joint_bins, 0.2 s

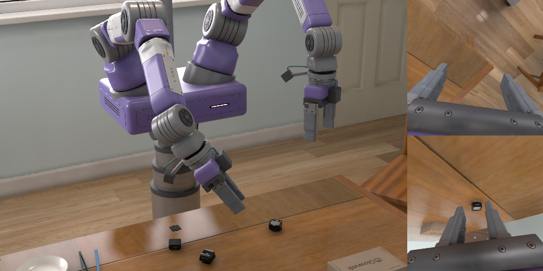R joints -5 66 -26 67 -125 -47 73, 639 -111 69, 27 53 -81, -89 45 0, 36. L joints -10 42 -14 91 -14 48 39, 512 190 143, 0 0 -100, -50 87 0, 94. Torso joints 197. Camera 1715 -679 691, -85 39 -36, 42 91 -2

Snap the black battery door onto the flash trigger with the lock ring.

147 125 131 126 119 103 94 98 128 128 128 128 128 128 128 255 128
